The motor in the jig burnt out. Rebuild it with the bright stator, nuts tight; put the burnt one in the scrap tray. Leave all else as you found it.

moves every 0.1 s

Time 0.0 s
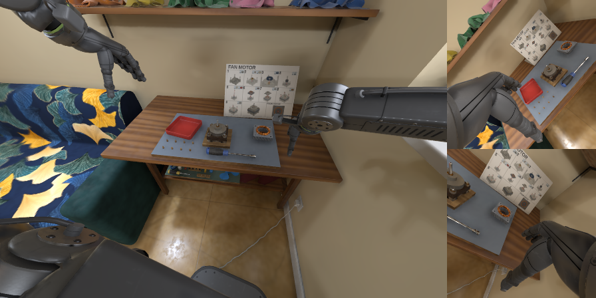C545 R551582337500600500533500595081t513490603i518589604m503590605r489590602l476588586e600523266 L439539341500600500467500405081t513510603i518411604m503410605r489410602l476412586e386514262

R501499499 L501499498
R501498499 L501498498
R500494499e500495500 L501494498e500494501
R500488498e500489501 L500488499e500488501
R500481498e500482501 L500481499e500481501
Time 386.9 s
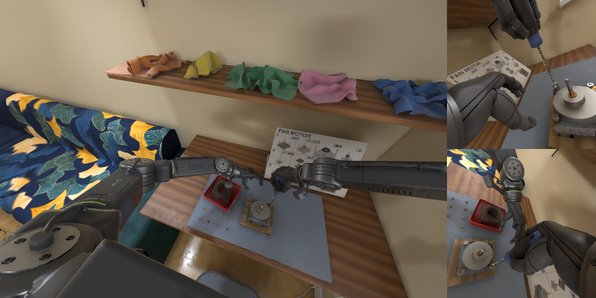C545 R549627324501600496441504581022t513520604i520555606m505555605r491536547l482535543e607539264 L533654340539590482409535477049t513492604i520430606m505430605r492466555l482467550e433596314

R500496503502468501500e507519497
R499498501501468501500e515542492
R500499497500457501500
R500500496500444501500
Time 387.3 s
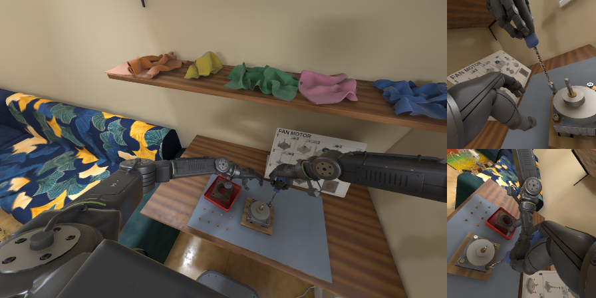C545 R550627325502600498419503559022t513520605i520555606m505555605r491536547l482535543e610548263 L533655340539590482409535477049t513492604i520430606m505430605r492466555l482467550e433596313

R499499496500432501500e488544516
R498499496500427502500e473531531
R497498497500434502500
R497498497499446502500e468509532
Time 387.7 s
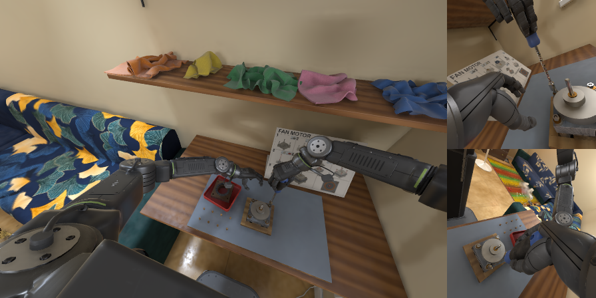C545 R550627324503600500402503481022t513520605i520555606m505555605r491536547l482535543e605559269 L533655340539590482409535477049t513492604i520430606m505430605r492466555l482467550e433596313

R498498498499464501500
hold
R500499498500492499500
hold
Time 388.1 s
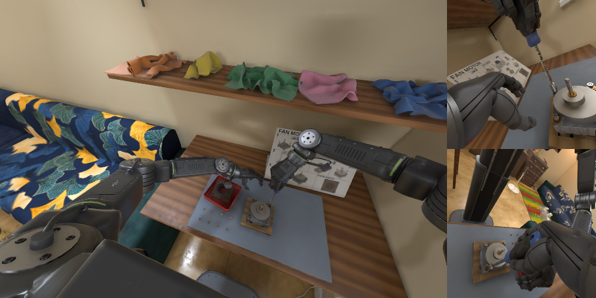C545 R550626324501600499412501452022t513520605i520555606m505555605r491536547l482535543e599560274 L533655340539590482409535477049t513492604i520430606m505430605r492466555l482467550e433596313

hold
R500499499
R500500499
R501501499500500499500
R501503499
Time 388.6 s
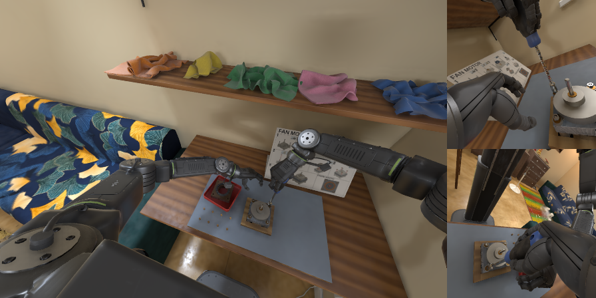C545 R550627324502600500413502451022t513520605i520555606m505555605r491536547l482535543e599560275 L533655340539590482409535477049t513492604i520430606m505430605r492466555l482467550e433596313

R501504499500500499500
R501504499500503499500
R500502499500510499500
R500501500500524499500e512497489
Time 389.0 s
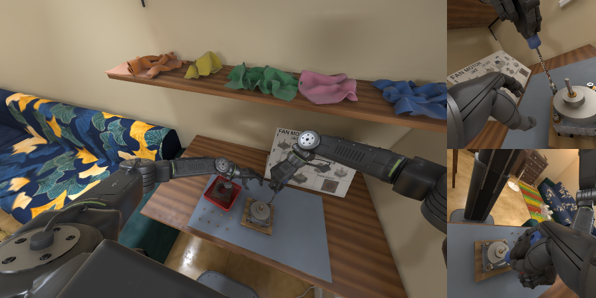C545 R550628324503600499410503457022t512520605i520555606m505555605r491536547l482535543e599561274 L533655340539590482409535477049t513492604i520430606m505430605r492466555l482467550e433596313

R500501500500544500500
R501501501501562500500e531484469
R501501501501574500500
R501501500501572501500e519462477
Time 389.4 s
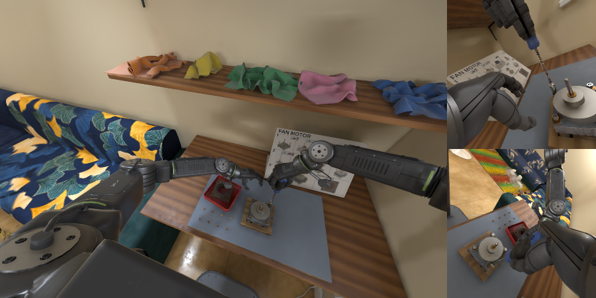C545 R550628325505600497402505522022t513521604i520556606m505556605r491536547l482535543e607556267 L533655340539590482409535477049t513492604i520430606m505430605r492466555l482467550e433596314

R500500499501556502500
R499500499501539502500
R499501499501528501500e488463507
R500501500501524500500
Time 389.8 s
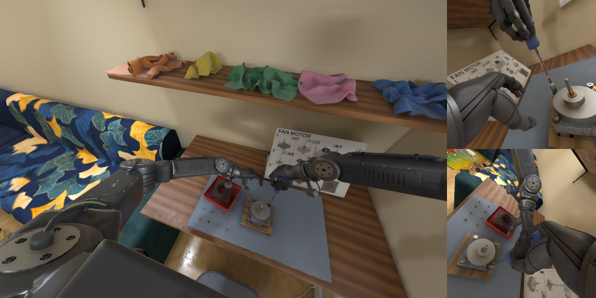C545 R550628325501600497420503561022t513521605i520555606m505555605r491536547l482535543e608544265 L533655340539590482409535477049t513492604i520430606m505430605r492466555l482467550e433596314

R500501499501522500500e472456517
R500501498500521500500
R499501497499524501500e504505497
R499502497499539500500
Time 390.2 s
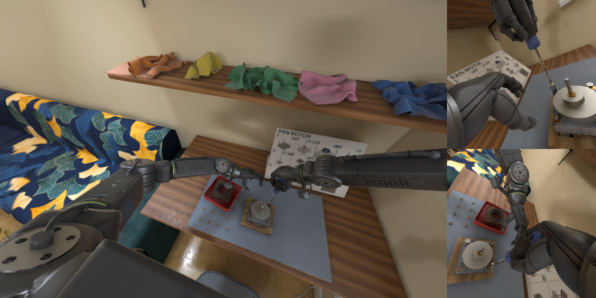C545 R550628325500600496441504580022t512521605i520555606m505555605r491536547l482535543e603534268 L533655340539590482409535477049t513492604i520430606m505430605r492466555l482467550e434596313

R502501500501556500500e524555487
R505500502503561500500
R505499503504554500500
R501497501
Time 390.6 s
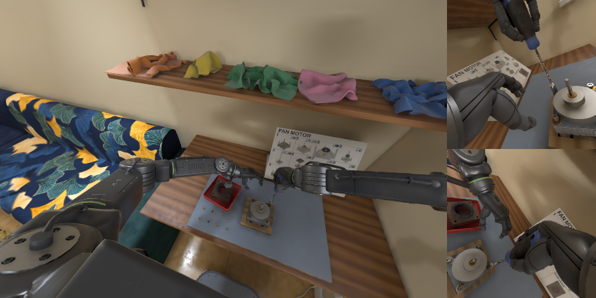C545 R551627325498600497497503600022t513521605i520555606m505555605r491536547l482535543e609548265 L533654341539590482409535477049t513492604i520430606m505430605r492466555l482467550e433596314

R499495500501511500500
R499495499501491500500
R499495498500477500500e505489493
R499497497499458500500e502477494
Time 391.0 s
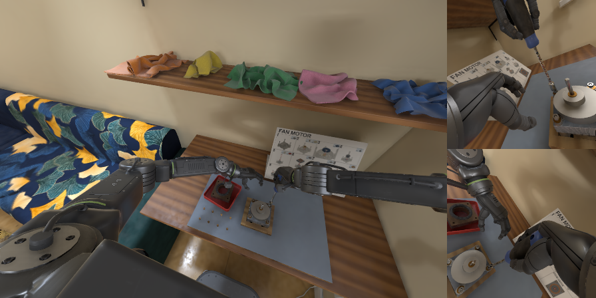C545 R550627325499600497488503599022t513521605i520555606m505555605r491536547l482535543e609549264 L533654340539590482409535477049t513492604i520430606m505430605r492466555l482467550e433596313

R498499496499444500500e490458503
R498499498500446501500e478450512
R500496501502457501500e478460513
R501495504503468501500e493490505
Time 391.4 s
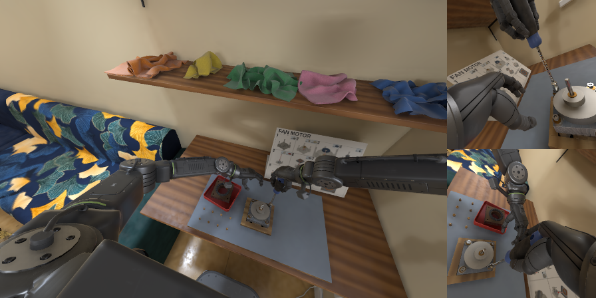C545 R550627324500600496437504577022t513521605i520555606m505555605r491536547l482535543e605537266 L533655340539590482409535477049t513492604i520430606m505430605r492466555l482467550e433596313

R500496503502473500500e511522494
R500498499501474500500e519544490
R500499497500468500500
R501500496500454500500
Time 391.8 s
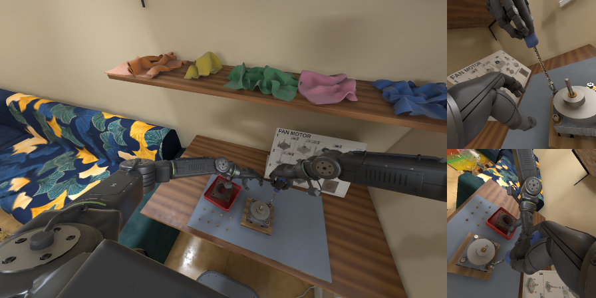C545 R550627325503600497416504554022t513521605i520555606m505555605r491536547l482535543e609545264 L533655340539590482409535477049t513492604i520430606m505430605r492466555l482467550e433596313

R500500496499440501500
R499499496499430501500e481539523
R498498497499429502500e470526532
R498498497500438502500
